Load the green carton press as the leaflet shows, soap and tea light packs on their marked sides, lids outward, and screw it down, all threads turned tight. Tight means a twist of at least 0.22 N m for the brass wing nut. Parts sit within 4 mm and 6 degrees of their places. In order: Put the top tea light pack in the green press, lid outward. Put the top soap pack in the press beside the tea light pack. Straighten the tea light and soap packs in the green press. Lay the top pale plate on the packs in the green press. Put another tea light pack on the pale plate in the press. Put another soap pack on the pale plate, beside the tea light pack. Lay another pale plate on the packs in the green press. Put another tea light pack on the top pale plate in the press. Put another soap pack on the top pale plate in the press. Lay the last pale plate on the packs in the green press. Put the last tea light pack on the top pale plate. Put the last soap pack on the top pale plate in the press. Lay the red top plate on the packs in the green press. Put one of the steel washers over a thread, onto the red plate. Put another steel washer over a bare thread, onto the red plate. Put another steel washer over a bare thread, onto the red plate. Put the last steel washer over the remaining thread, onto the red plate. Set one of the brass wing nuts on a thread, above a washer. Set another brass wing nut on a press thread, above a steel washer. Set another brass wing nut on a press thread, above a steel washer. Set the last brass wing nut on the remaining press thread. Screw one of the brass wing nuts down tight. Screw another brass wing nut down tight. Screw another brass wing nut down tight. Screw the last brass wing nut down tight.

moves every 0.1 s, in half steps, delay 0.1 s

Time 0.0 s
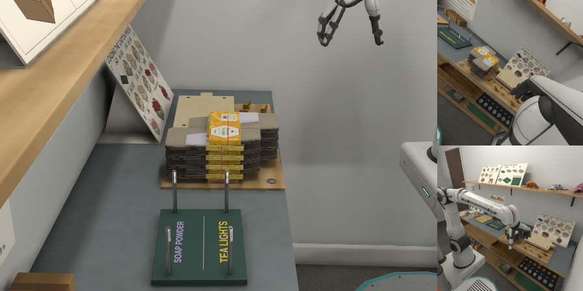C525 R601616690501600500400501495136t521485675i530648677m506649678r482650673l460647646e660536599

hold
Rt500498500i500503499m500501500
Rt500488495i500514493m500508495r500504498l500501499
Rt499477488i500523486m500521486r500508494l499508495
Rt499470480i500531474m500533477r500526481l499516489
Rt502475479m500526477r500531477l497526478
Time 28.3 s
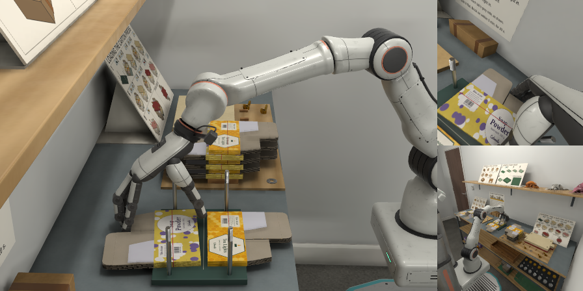C525 R471677538511599492402510485136t522480673i530651676m505652676r482653671l460652643e595593581

R513498501i500500499
Ri500503498
Ri500506497
Ri501507496
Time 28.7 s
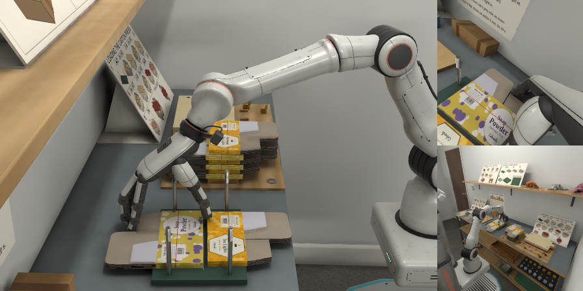C525 R474677538511599491402510485136t522481673i530650676m505652676r482653671l461650644e597592581

Ri501508496
R505496503i500505498
R507496502i500503498
R509498502i500502499
R509500502i500504498
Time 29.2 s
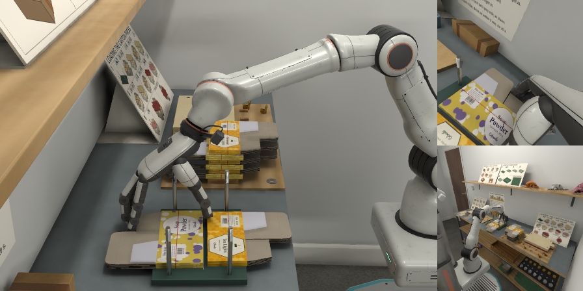C525 R474677538511599492402510485136t522481673i530652676m505652676r482653671l461650644e597591581

hold
R502498501i501507497
Ri501507496
Ri501508496
Ri501507495
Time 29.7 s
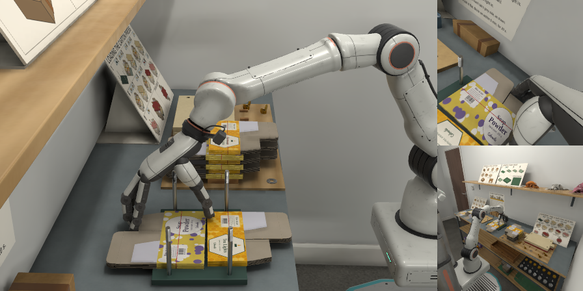C525 R475677539512599491402510485136t522481673i530651676m505652676r482653671l461650644e598591581

R504498501i501509494
Ri500500499
Ri500496502
Ri500492504
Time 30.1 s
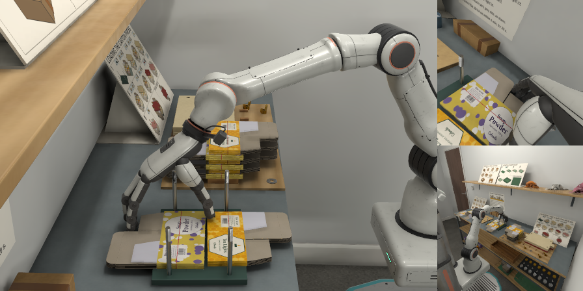C525 R475677539512599492402510485136t522481673i530658671m505652676r482653671l461650644e598591581

Ri500495503
Ri500498501
R502498501
R504498501
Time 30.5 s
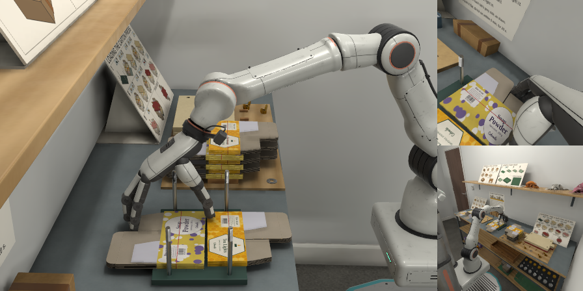C525 R475677539512599492402510485136t522482673i530651675m505652676r482653671l461650644e598591581

R507498502
hold
hold
hold
R498478500
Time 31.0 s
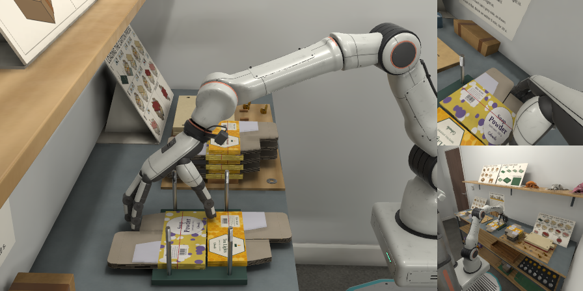C525 R476677539512599492402510485136t522482673i530652675m505652676r482653671l461650644e599590581

R494454501
R496428501
R500414502
R500404502
